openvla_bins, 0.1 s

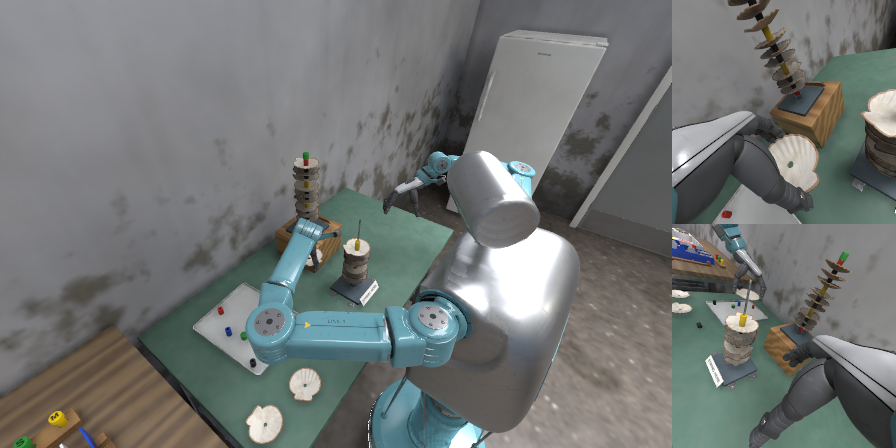R 247 -44 1153, -8 94 34, -99 -12 9, 96, tips 15 -13 123, 24 106 124, 7 106 125. L -87 105 1006, 15 72 67, 51 53 -68, 84, tips 15 1 124, 24 -98 125, 6 -97 125. Base. Camera 930, 4 -79 -61

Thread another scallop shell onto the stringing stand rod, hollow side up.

128 128 128 128 128 128 255 128 128 128 128 128 128 128 128 128 136 117 122 129 141 136 184 128 128 128 128 128 128 128 128 128 128 128 128
